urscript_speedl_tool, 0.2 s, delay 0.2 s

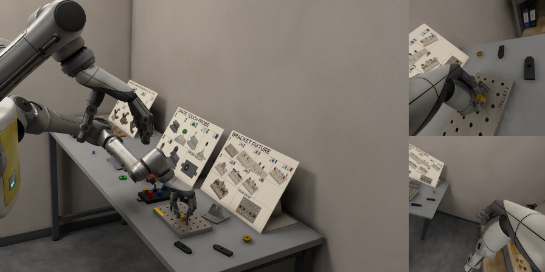R -163 274 815, 0 100 0, 98 0 22, 104, tips 9 -10 133, 25 112 135, 7 113 135, -11 113 131. L -24 769 1418, 4 100 -3, -100 4 5, 11, tips 16 -37 135, 26 -65 137, 6 -62 135, -11 -47 60. Base. Camera 815, 2 31 95, 100 -7 0

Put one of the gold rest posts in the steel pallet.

speedl(in_tool([0.000, 0.000, 0.000, 0.00, 0.00, 0.00]), a=5) # right
rq_move(0) # right
set_thumb([0.000, 0.000, 0.000]) # right
set_index([0.000, 0.000, 0.000]) # right
set_middle([0.000, 0.000, 0.000]) # right
set_ring([0.000, 0.000, 0.000]) # right
speedl(in_tool([0.000, 0.000, 0.000, 0.00, 0.00, 0.00]), a=5) # left
rq_move(255) # left
set_thumb([0.000, 0.005, -0.001]) # left
set_index([0.000, 0.000, 0.000]) # left
set_middle([0.001, -0.006, 0.003]) # left
set_ring([0.000, 0.000, 0.000]) # left
set_base([0.000, 0.000, 0.00])
